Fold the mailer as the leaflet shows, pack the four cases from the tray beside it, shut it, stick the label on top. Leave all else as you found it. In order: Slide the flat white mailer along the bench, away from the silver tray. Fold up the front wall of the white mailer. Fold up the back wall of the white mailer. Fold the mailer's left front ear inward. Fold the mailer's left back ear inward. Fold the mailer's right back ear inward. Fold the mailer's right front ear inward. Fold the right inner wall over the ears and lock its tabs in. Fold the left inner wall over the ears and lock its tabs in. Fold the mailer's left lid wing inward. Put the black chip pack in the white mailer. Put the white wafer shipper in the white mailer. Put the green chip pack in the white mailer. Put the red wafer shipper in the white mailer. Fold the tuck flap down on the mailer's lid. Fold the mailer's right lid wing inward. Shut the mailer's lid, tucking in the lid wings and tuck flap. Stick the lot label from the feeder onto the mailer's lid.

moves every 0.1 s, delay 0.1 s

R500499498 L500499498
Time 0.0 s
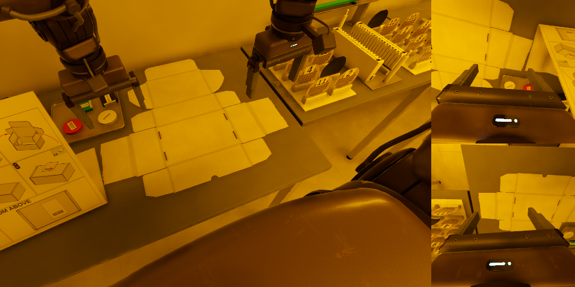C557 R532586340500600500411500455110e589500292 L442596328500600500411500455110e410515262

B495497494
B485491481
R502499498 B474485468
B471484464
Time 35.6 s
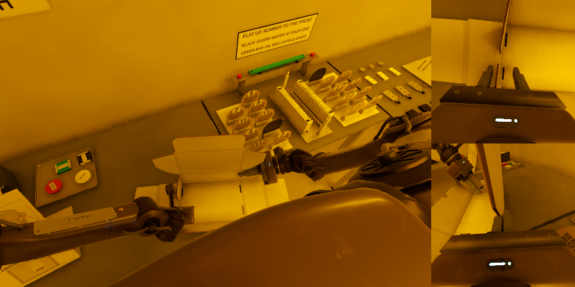C557 R520680331405530495495501600002e596585300 L467693303499591542600500504044e403589256

L498503516501500500486
L498504513
L498505510501500500460
L498505506501500500467
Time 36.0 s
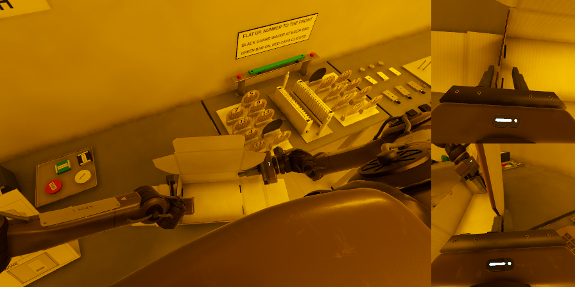C557 R520680331405530495495501600002e596585300 L467693309499591541600500504026e405589257

hold
hold
hold
hold
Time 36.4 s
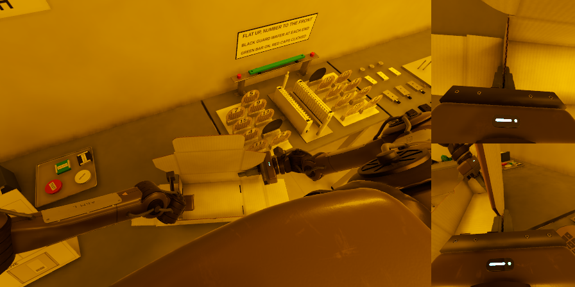C557 R520680331405530495495501600002e596585300 L467693310499592540600499504002e405589258

R499499499501500500514
hold
hold
hold
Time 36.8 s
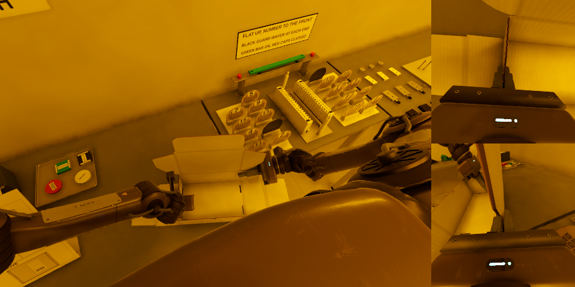C557 R520680331405530495495501600016e596585300 L467693310499592539600500505002e406589258

R500499499
hold
R508497499
R521492500
R534489502
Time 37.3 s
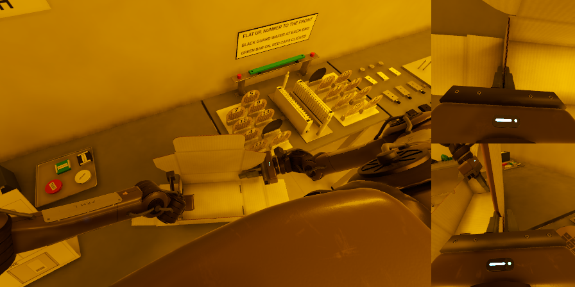C557 R523679331405531495495500600016e598583299 L467693310499592539600500505002e406589258

R544489504
R543499507500498497491
R534518511499496494500
R514529512499496493484
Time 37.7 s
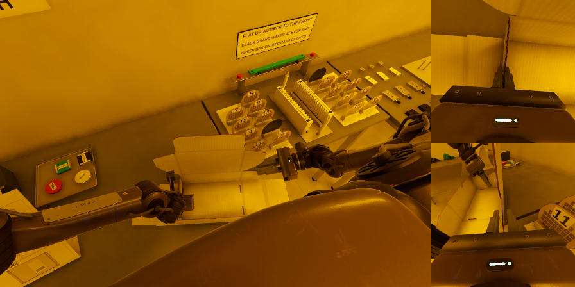C557 R541678333406534493493501600016e599582298 L467693311499592539600500504002e405589258

R490527507500497494500
R482518495500501495500
R489507479499506495500
R496501469498511496500
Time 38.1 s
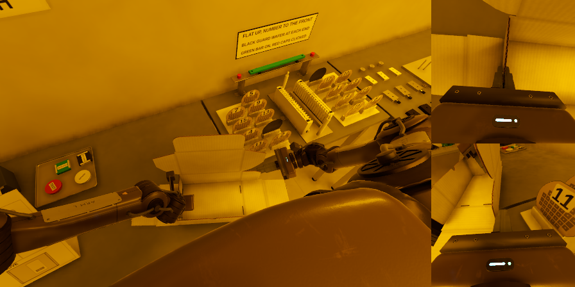C557 R539689334409541492492503600000e597584299 L467693310499592539600500505002e406589257

R494499468499513496500
R487499471499514496500
R480499475499514497500
R475499479498515498500
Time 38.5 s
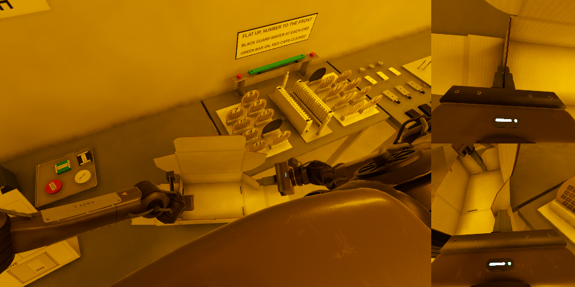C557 R534689321412547509513505599000e602579295 L467693311499592540600499504002e405589258

R471499486497516498500
R469499493496517498500
R469499500494519499500
R471500506493520500500
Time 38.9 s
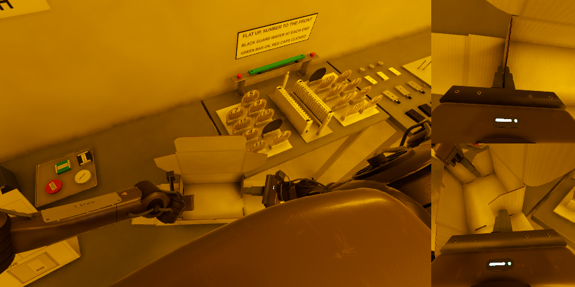C557 R521688317418550529538510592000e602582294 L467693311499592539600499504002e405589258

R475499513494520501500
R481499514495518501500
R486500513497513501500
R491500509499508501500
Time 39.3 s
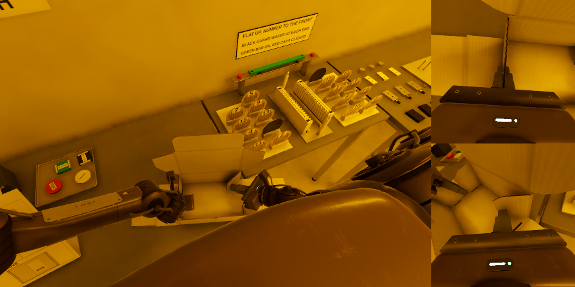C557 R512688322428553546562518576000e599588293 L467693311498592539600500505002e406589258

R497499504
hold
hold
hold
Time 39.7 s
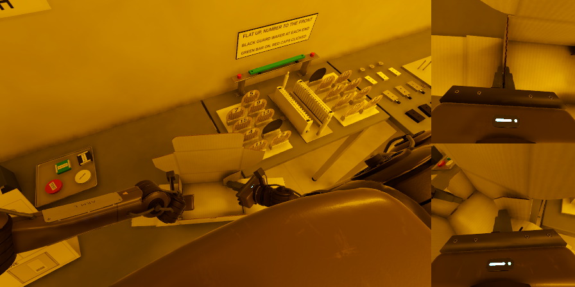C557 R511688324430553549566519573000e599589292 L467693311498592539600500505002e406589258

R504500493501495499500
R510500487502490499500
R517499484504483499500
R524499484507478499500
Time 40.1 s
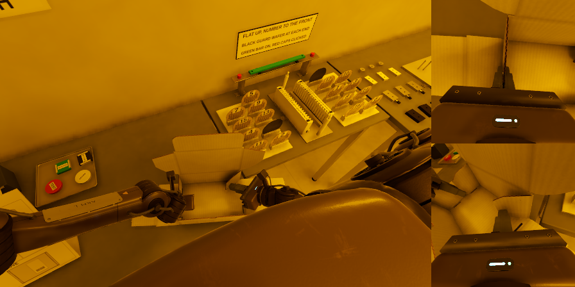C557 R515688320424552539554516583000e601585293 L467693311498592539600500505002e406589258

R531500489508476500500
R535500494506479501500
R532498491494497500500
R526497485482516499500
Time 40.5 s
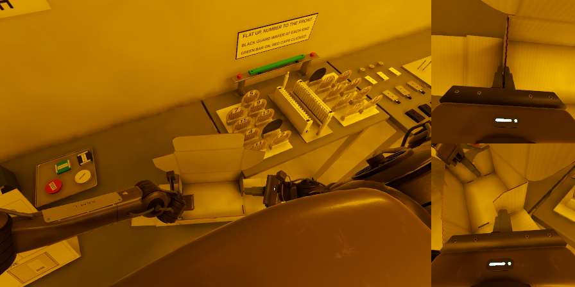C557 R529688315417551523533513593000e604578293 L467693310499592539600500504002e405589257

R523497481476524499500
R523498481475525499500
R522501481475525501500
R521503480476525504500
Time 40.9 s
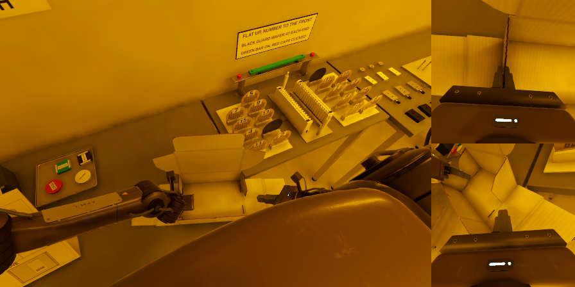C557 R539688307427561531563544564000e608572291 L467693311499592539600500505002e406589258

R520504479476525506500
R517506478476524507500
R514507476478523507500
R509506474481520507500
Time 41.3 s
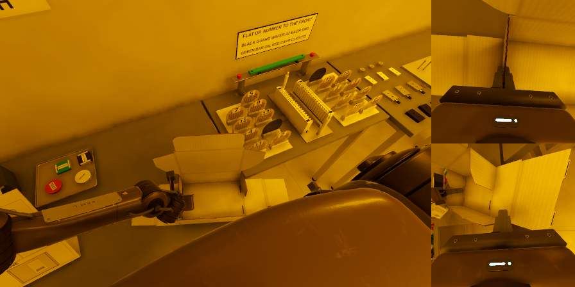C557 R547690297432565534573566518000e609573288 L467693311499592539600500504002e406589258

R491504474489512504500
R474502480496504501500e495513499
R477499500498499500500
R487498520497496500500
